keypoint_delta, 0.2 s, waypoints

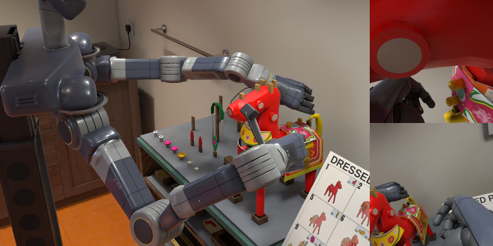R 185 494 878, -15 51 85, 96 -13 25, 20, tips 17 23 106, 17 72 107, 6 44 74, -10 40 66, -21 39 60. L 335 542 1181, 70 57 43, -52 0 85, 15, tips 15 -26 124, 15 -68 125, 6 -44 74, -10 -40 66, -21 -39 60. Base. Camera 832, -2 44 90, 100 4 0

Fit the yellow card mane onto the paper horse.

R500500501495501498504500501t500500500i500501500m500500500r500500500l500500500 L499492515501502495496502503t501494499i501504499m500500499r500500500l500500499 B501501499
